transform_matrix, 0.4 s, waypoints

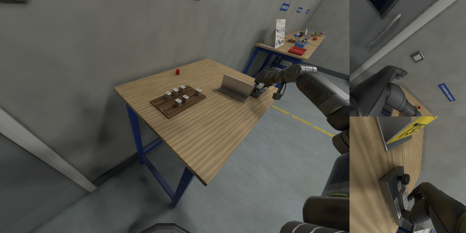R 572 -769 37, 28 -72 -64, 91 41 -6, 9, tips 16 31 124, 15 65 125, 7 45 63, -10 43 56, -22 42 51. L 416 147 349, 64 -76 -5, -73 -63 25, 96, tips 15 12 123, 21 -106 124, 4 -106 125, -13 -107 122, -28 -104 102. Base. Camera 203 -37 350, 62 -33 -71, -38 -92 10
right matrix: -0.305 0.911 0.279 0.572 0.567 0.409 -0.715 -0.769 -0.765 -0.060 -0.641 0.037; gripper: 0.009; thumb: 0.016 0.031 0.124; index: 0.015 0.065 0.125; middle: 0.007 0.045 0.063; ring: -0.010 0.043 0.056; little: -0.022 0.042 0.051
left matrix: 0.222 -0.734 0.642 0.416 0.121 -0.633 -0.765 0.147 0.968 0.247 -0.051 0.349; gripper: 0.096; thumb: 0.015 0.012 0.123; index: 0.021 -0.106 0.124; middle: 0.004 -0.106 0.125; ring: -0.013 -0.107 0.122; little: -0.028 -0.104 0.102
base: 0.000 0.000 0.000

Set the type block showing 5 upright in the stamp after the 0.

right matrix: -0.306 0.910 0.279 0.571 0.567 0.410 -0.715 -0.768 -0.765 -0.061 -0.641 0.041; gripper: 0.014; thumb: 0.016 0.027 0.124; index: 0.015 0.068 0.125; little: -0.021 0.042 0.052
left matrix: 0.222 -0.734 0.642 0.416 0.124 -0.632 -0.765 0.147 0.967 0.249 -0.050 0.349
